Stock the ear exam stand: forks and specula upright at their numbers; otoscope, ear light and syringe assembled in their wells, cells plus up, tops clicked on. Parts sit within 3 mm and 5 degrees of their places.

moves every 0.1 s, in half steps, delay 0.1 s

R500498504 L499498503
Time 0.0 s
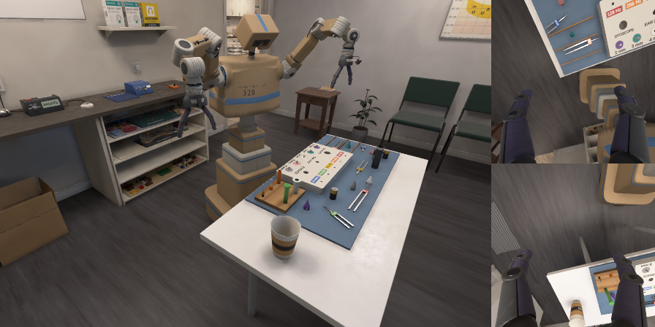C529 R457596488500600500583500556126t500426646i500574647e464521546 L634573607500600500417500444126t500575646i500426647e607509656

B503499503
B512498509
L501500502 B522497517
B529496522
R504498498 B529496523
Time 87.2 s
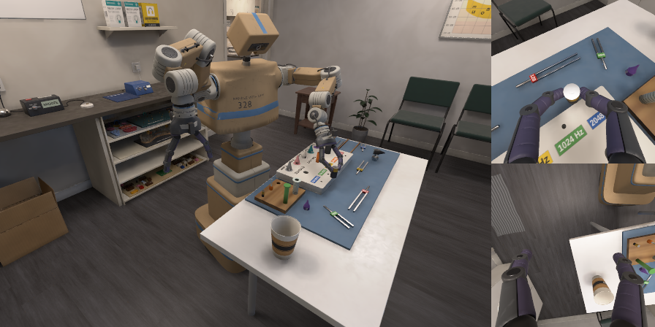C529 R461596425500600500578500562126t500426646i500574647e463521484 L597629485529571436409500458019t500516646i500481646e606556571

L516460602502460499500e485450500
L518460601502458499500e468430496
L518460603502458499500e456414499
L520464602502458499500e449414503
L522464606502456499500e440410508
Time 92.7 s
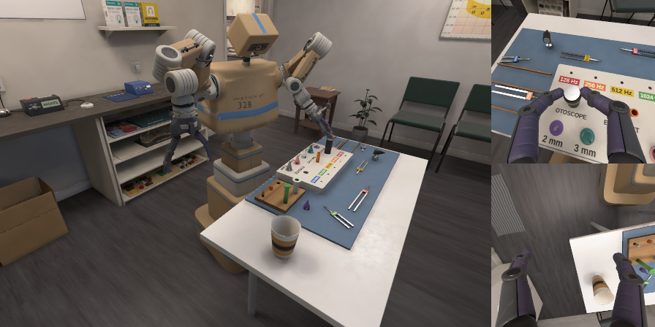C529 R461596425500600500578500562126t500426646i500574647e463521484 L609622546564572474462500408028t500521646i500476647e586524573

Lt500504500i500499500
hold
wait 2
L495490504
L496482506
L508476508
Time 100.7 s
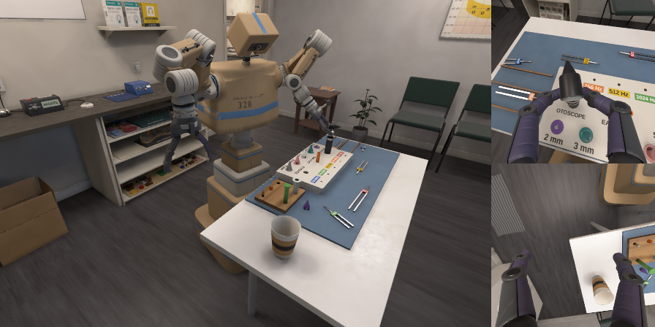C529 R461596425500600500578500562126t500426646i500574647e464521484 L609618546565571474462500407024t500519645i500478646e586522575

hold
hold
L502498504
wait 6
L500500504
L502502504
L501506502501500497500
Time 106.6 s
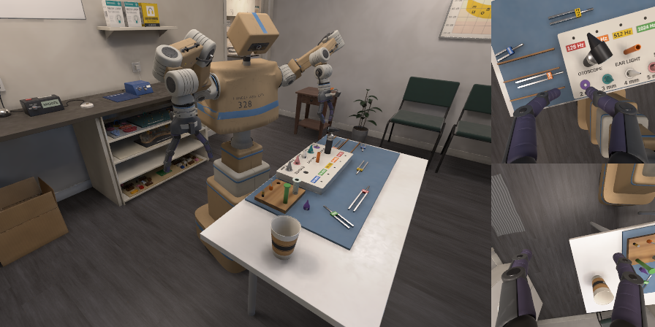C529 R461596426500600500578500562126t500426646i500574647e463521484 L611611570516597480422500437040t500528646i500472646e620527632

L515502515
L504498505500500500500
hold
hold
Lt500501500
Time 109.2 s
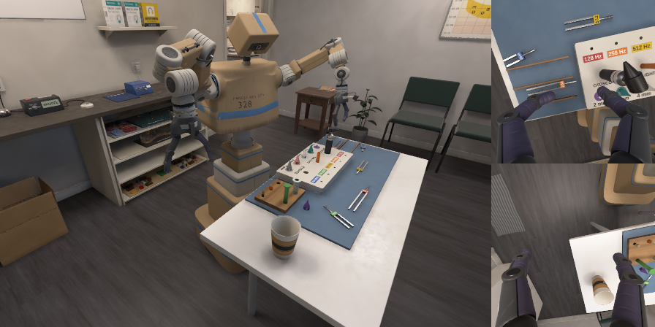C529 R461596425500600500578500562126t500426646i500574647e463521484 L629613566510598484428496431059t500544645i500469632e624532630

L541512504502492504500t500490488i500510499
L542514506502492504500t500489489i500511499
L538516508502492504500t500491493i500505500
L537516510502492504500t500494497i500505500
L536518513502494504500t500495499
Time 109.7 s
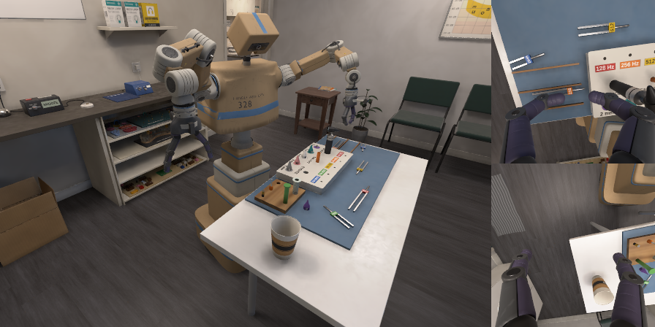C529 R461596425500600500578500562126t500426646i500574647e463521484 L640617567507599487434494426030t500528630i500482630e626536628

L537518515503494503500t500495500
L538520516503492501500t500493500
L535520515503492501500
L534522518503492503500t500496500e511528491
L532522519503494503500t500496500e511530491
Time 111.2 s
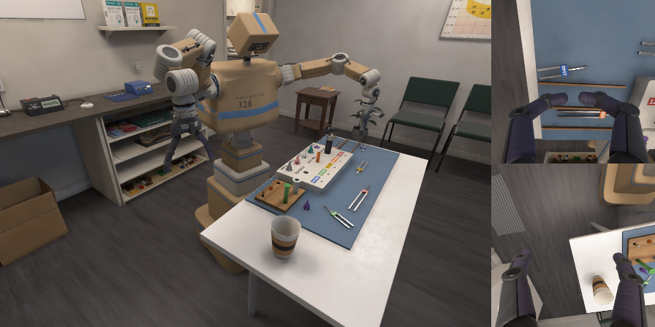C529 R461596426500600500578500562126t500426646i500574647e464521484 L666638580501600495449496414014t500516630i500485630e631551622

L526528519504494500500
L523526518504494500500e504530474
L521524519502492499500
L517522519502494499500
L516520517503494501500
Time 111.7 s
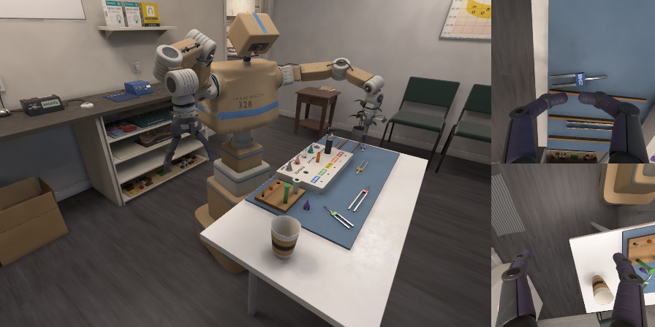C529 R461596425500600500578500562126t500426646i500574647e463521484 L673645585500600498454499411014t500516630i500485630e631557618

L512516512
L508512509502496499500
L503506507
L501504506502498499500
L500500504
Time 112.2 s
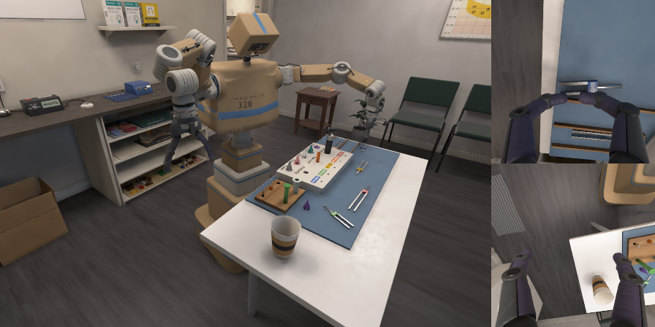C529 R461596426500600500578500562126t500426646i500574647e463521484 L676649588500600500457500410014t500516630i500485630e631561614

hold
hold
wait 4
L494496501
hold
hold
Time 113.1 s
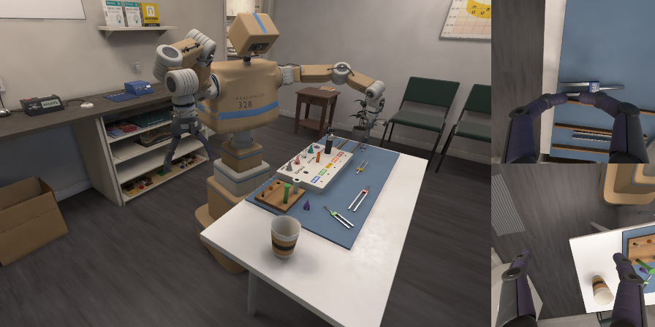C529 R461596426500600500578500562126t500426646i500574647e463521484 L676650588500600501457501410014t500516630i500485630e631560614

hold
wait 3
L494504502
L493514503
L493524503
L494526502498498501500
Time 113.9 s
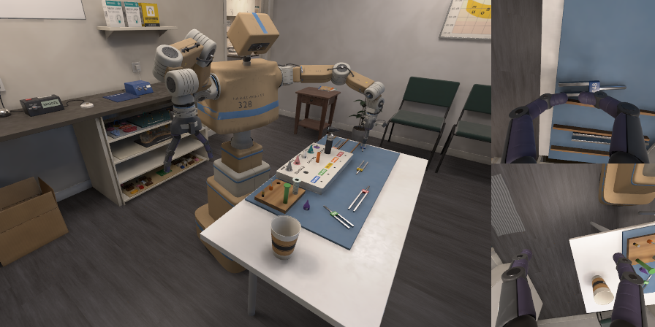C529 R461596426500600500578500562126t500426646i500574647e463521484 L675653588500600501457501410014t500516630i500485630e631562615

L496522502
L500516500
L509506496
L519504494
L526504491t500502502
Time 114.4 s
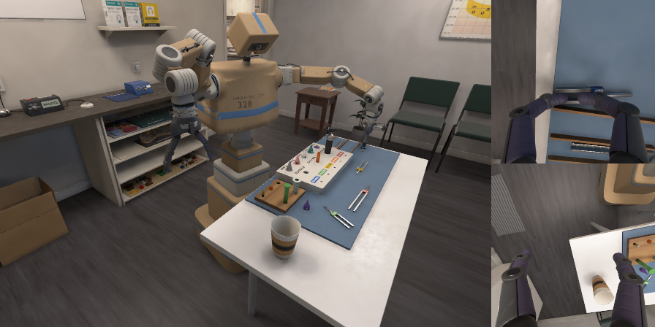C529 R461596426500600500578500562126t500426646i500574647e463521484 L677656587499600500458499409013t500514628i500485630e631566610

L526502489e480546433
L518500490t500503503e480540450
Le488524472
L500502500t500503503
hold
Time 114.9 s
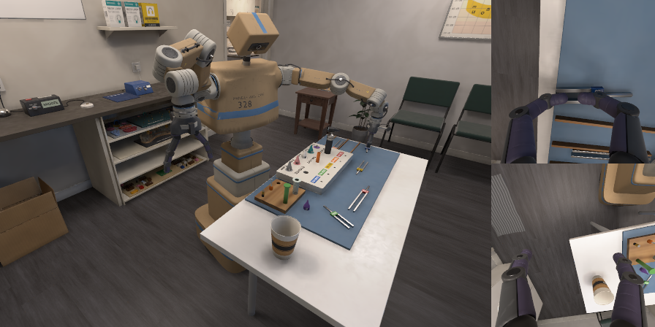C529 R461596425500600500578500562126t500426646i500574647e464521484 L681656585499600500458499409013t500515629i500485630e628572601

Lt500504503
hold
L496500502t500504504
L496492502
L496484502500498500500t500505504
L494474502496486502500
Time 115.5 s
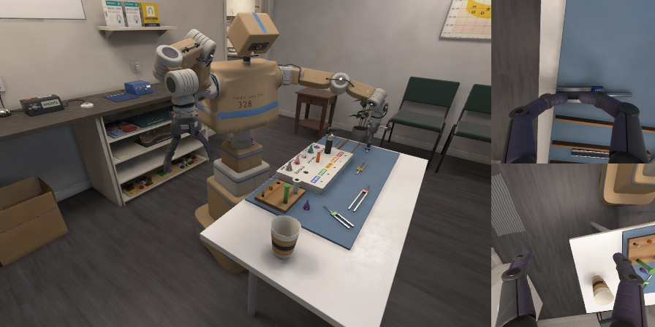C529 R461596425500600500578500562126t500426646i500574647e464521484 L682655585499600500458499409017t500518632i500485630e628571602

L491466500493470505500t500505499i500494500
L489470496489450509500t500505497i500492500
L489480494486436513500t500503497
L490488491484426518500
L490490491483424521500i500499500
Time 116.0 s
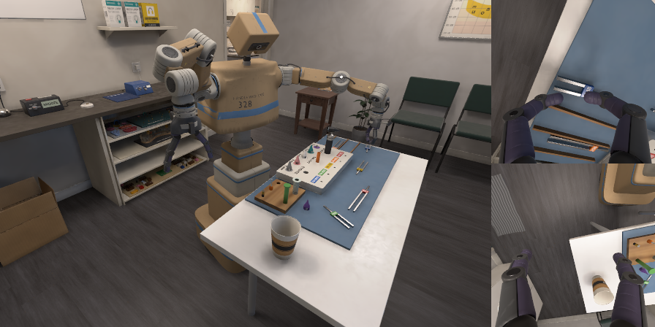C529 R461596425500600500578500562126t500426646i500574647e464521484 L680649583493599487504488401030t500524630i500477631e629571603

L490490491486426523500
L490490491487424525500e505506517
L490492491489426529500
L490492491487428532500
L490494491491432534500
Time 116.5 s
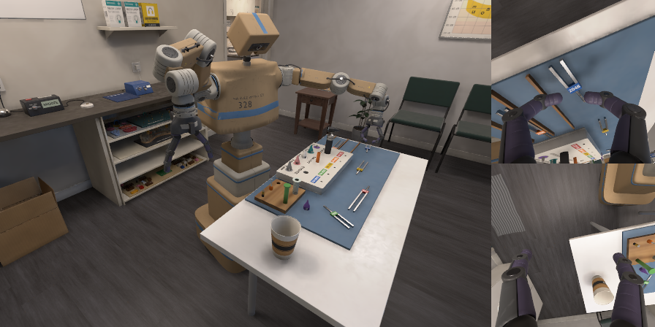C529 R461596426500600500578500562126t500426646i500574647e463521484 L679648580484594468567487427030t500524630i500477631e630573607

L489494490493438534500e503508518
L491494493496454526500e503504516
L493494494496468517500
L494496496497484508500
hold
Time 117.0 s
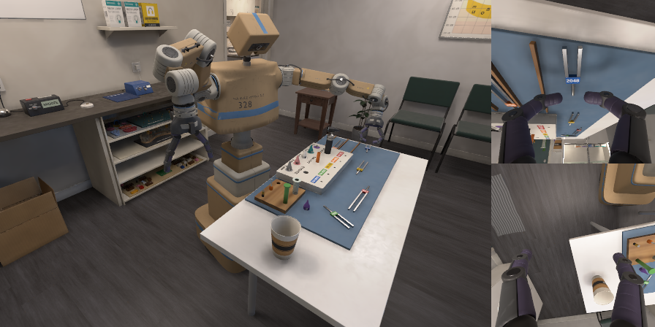C529 R461596426500600500578500562126t500426646i500574647e463521484 L677647577479588458591501457030t500524630i500477631e630574610

hold
hold
hold
L495504498500504500500
L493514494500508500500
L493526494499508498500
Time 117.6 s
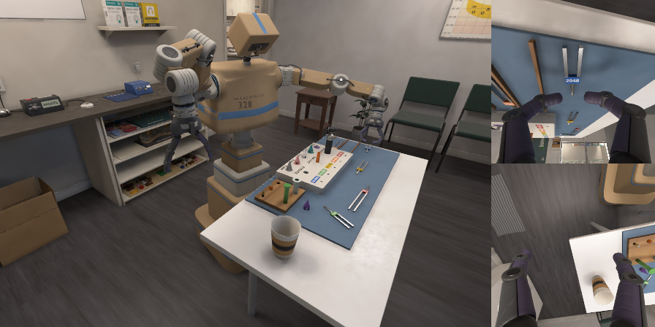C529 R461596426500600500578500562126t500426646i500574647e463521484 L677649576478588458589501455030t500524630i500477631e630576609

L495534498
L496528500499502498500
L496516502
L496506502
hold
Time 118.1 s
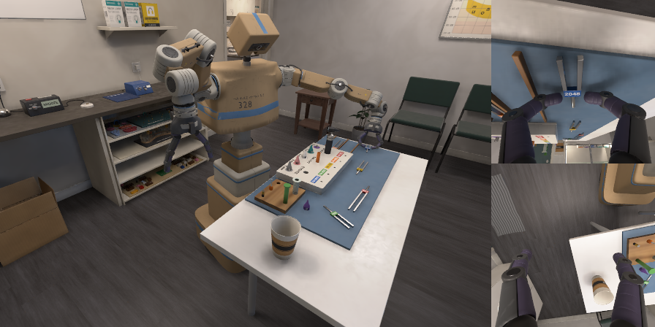C529 R461596426500600500578500562126t500426646i500574647e463521484 L677655576478588458588500453030t500524630i500477631e629580609

hold
Lt500495500i500505500
hold
Lt500496500i500505500
Lt500497500i500505500
Lt500502500i500501499
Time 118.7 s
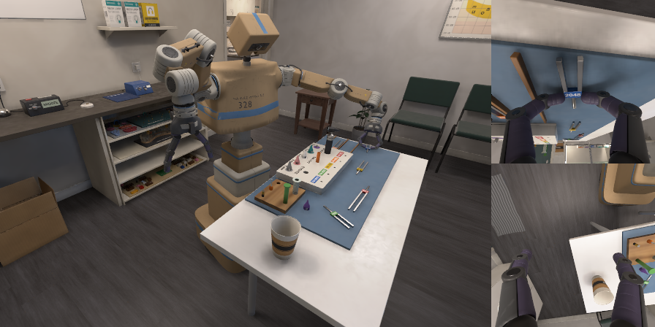C529 R461596426500600500578500562126t500426646i500574647e463521484 L677655576478588458588500453021t500519630i500482631e629580609

Lt500499498i500505497
hold
Lt500497499i500505498
Li500506498
Lt500496499i500507498
Lt500495498i500508497
Lt500494498i500509497
Li500510496e501496502
Lt500493497e503492512
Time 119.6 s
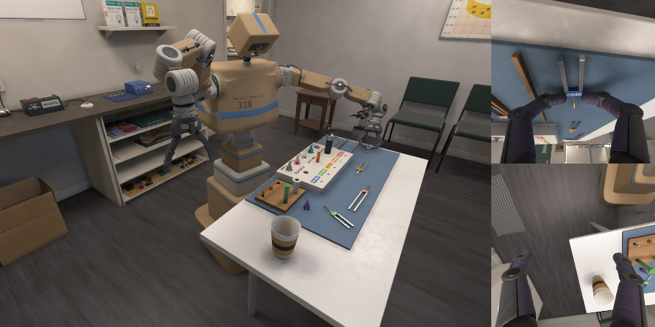C529 R461596426500600500578500562126t500426646i500574647e463521484 L677655576478588458588500453020t500520630i500483630e630580610

Li500511495e505486517
L494490501t500492496i500512494
L492478497497502499500t500491496i500513494
L486462482494508492500i500514493e504464509
L472454466491518484500
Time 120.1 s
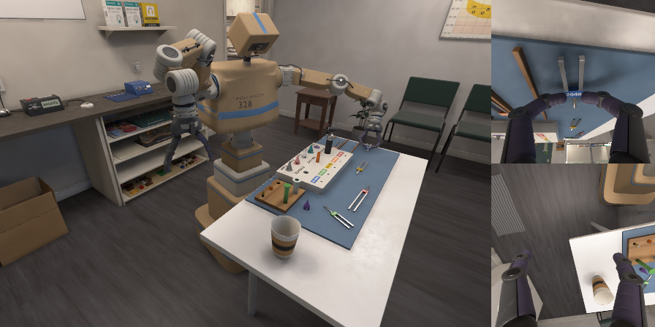C529 R461596426500600500578500562126t500426646i500574647e463521484 L676652574479588457587497452020t500519630i500483631e631573614

L454452448487528475500t500490495i500515492
L444454435484536468500t500489494i500516491
L438452427482540462500t500490494i500515492
L433454425481542460500t500488493i500518490
L431456425483540461500t500487493i500519489
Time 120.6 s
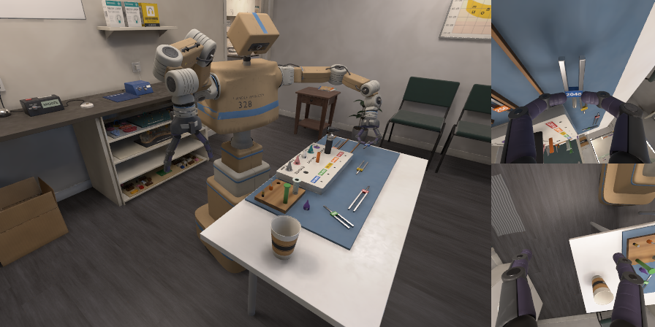C529 R461596426500600500578500562126t500426646i500574647e463521484 L663641557490586450563466430020t500520630i500483631e632564632

L429456426483540460500t500486492i500520488
L427458427484540459500
L427458431486538458500t500485491i500521487e501482493
L425458432488538457500i500522487
L425458432487538455500i500523486
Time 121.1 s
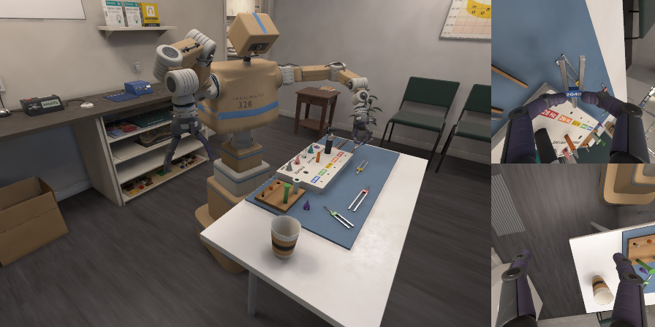C529 R461596426500600500578500562126t500426646i500574647e463521484 L645630538503580441518441421020t500519631i500483631e632560633

L428460433489536455500t500484490
L425460432490536452500i500524485
L425462432493534453500
L425466432494534450500t500486492i500520488
L426482434494532450500t500489494i500516491e487480414
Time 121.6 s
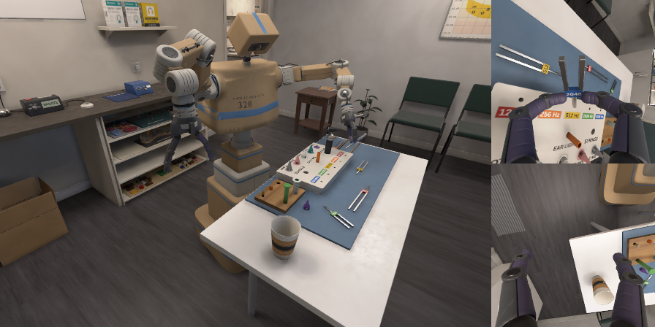C529 R461596425500600500578500562126t500426646i500574647e463521484 L627620519515572432467439428020t500519631i500483631e631556619

L424498435496530450500t500490495i500514493e480488404
L422510431497530447500e471498393
L423518433499528446500
L426522434499528446500t500490494i500516491
L425520432499526446500t500488492i500518489
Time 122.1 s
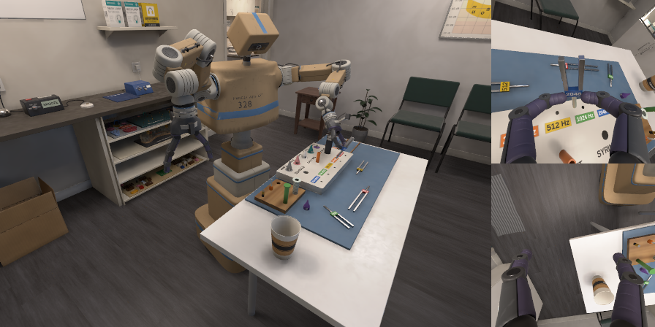C529 R461596425500600500578500562126t500426646i500574647e464521484 L607623501528560425425465444019t500519631i500483631e623555591

L426522434501522447500t500486491i500521487
L426524434502520449500t500484490i500523485
L428524435500516461500t500483489i500526483
L434526439500510474500t500481487i500528480
L450520454500504485500
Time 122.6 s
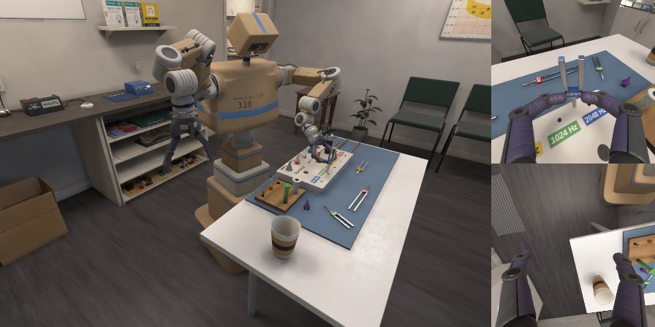C529 R461596425500600500578500562126t500426646i500574647e464521484 L589630482536548420409498458019t500519631i500483631e602562567

L468514472
L486506488t500482488i500526482
Lt500486491i500521487
L501498502t500490494i500516491
Lt500491494i500515492
hold
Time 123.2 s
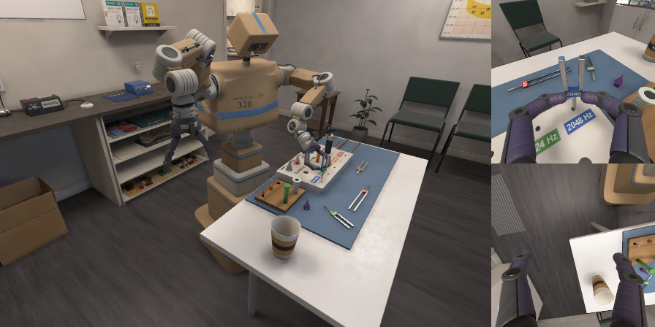C529 R461596425500600500578500562126t500426646i500574647e464521484 L585632478537547420409501458019t500519631i500483631e596565563

hold
hold
hold
L502496506
L504496505
hold
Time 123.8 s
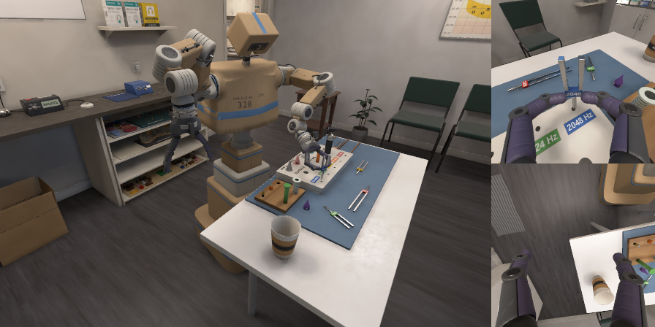C529 R461596425500600500578500562126t500426646i500574647e464521484 L585632478537547420409501458020t500519631i500483631e597565563

L502498504
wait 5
L499498503500502500500
L500500504
L501502506497504499500
L501506506497504499500
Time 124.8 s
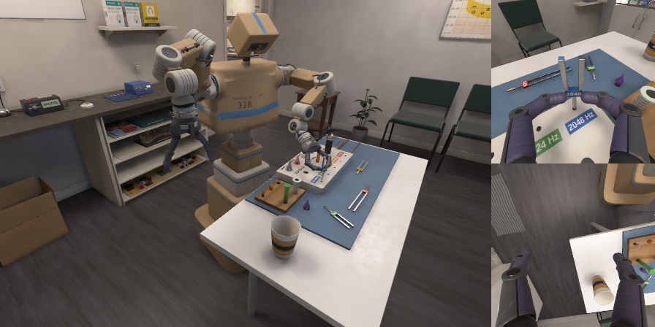C529 R461596425500600500578500562126t500426646i500574647e464521484 L585633479536547419409501460020t500519631i500483631e597565564

L502508504497504499500
L501508502
L499508503
L499508503
L500508504
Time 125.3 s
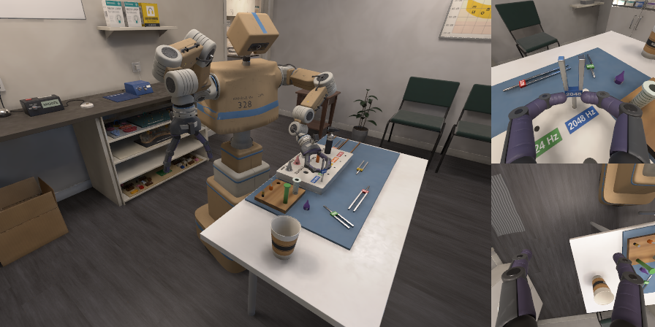C529 R461596425500600500578500562126t500426646i500574647e464521484 L585636479535546418408501461020t500519631i500483631e597565563

L500508504
L500508504
L501508502
L501508502
L499508503
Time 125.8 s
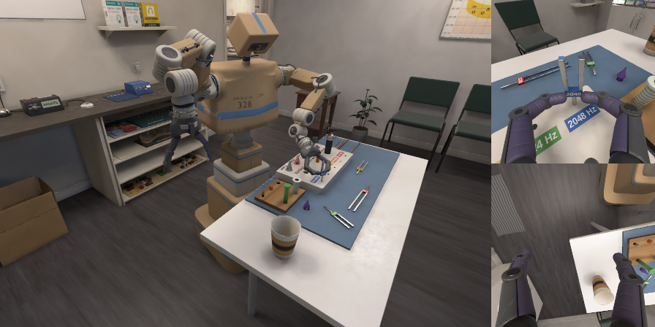C529 R461596425500600500578500562126t500426646i500574647e464521484 L585639479535546418408501461020t500519631i500483631e597567563

L499508503
L500508504
L500508504
L499506503
L501504502
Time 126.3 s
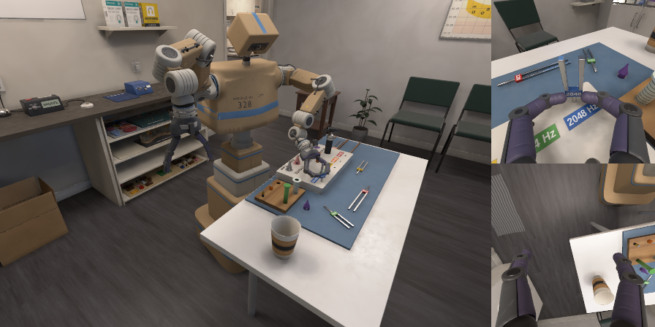C529 R461596425500600500578500562126t500426646i500574647e464521484 L585642479535546418408501461020t500519631i500483631e596568563

hold
Lt500490494
Lt500488493i500518489
Lt500486492i500521487
Lt500491495i500513493
Lt500499499i500503499
Lt500502500i500498500
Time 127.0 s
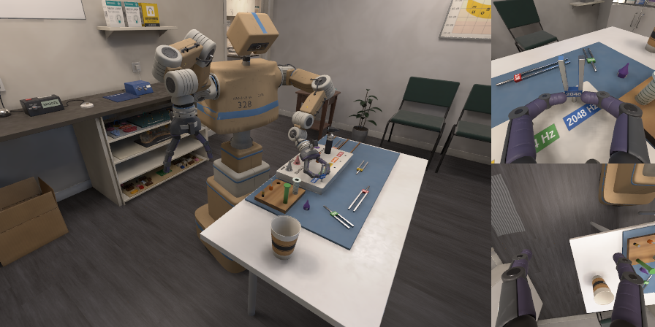C529 R461596425500600500578500562126t500426646i500574647e464521484 L585642479535546418408500461020t500519630i500483631e596569563

Lt500504500i500496500
Lt500508500i500491500
Lt500505500i500493500
Lt500502500
Lt500499500
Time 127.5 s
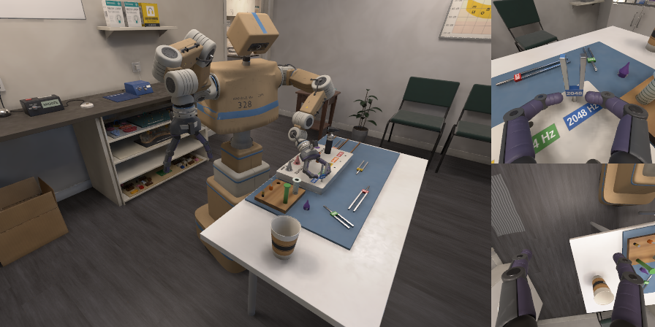C529 R461596425500600500578500562126t500426646i500574647e464521484 L585642479535546418408501461034t500526630i500476631e596569563

hold
Li500500499
hold
hold
hold
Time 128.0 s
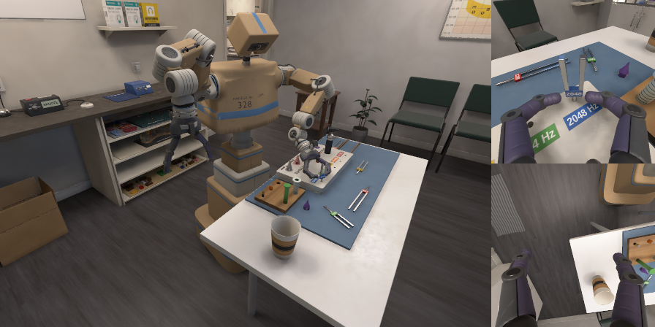C529 R461596425500600500578500562126t500426646i500574647e464521484 L585642479535546418408501461033t500525630i500475631e596569563

hold
hold
L496496515
L490492528
L486482543503500501500
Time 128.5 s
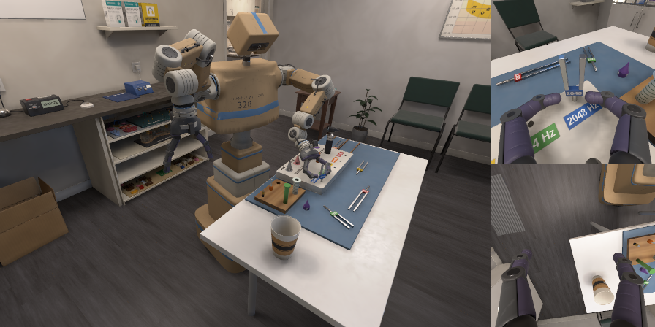C529 R461596425500600500578500562126t500426646i500574647e464521484 L585642480535546418408501461033t500525630i500475630e597568563

L487468556503498503500
L498444560506496504500t500496498i500506498
L509422555508496503500t500500499i500501500
L520404550511496504500t500495498i500508497e523450518
L528398549511494506500t500501501i500499501e508400514
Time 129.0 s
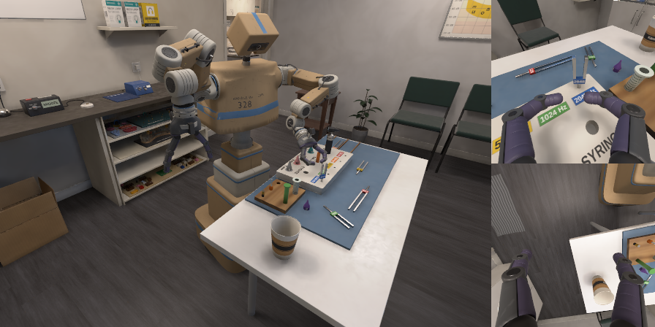C529 R461596425500600500578500562126t500426646i500574647e464521484 L584630494534551421408500460029t500523629i500478630e606565569

L530398550513492505500e496370521
L530406550513492505500t500502501e497370538
L525426542511494504500e493394540
L517452530e494432531
L506476515503498501500e494466516
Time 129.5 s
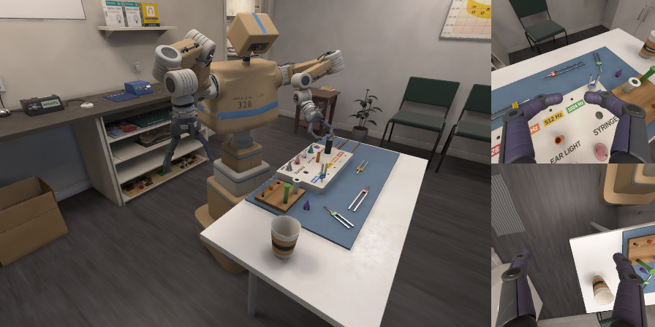C529 R461596425500600500578500562126t500426646i500574647e464521484 L591608505535559428410500456029t500524630i500478630e605537578

L503490507
hold
hold
hold
B499504499
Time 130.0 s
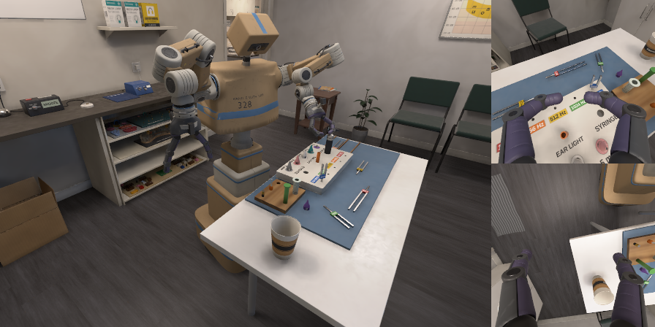C529 R461596425500600500578500562126t500426646i500574647e464521484 L591606506535560428410500456029t500524630i500477630e605535579

L499498503 B497511498
B494520496
B492528494
B489536492
B487543491
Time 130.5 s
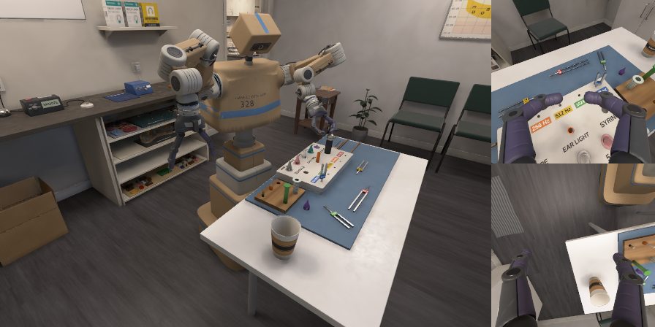C529 R464596434500600500579500561126t500426646i500574647e469521495 L596606512534560428410500457030t500524630i500477630e612535587

B486549489
B485554488
B483560487
B481564486
B481567486
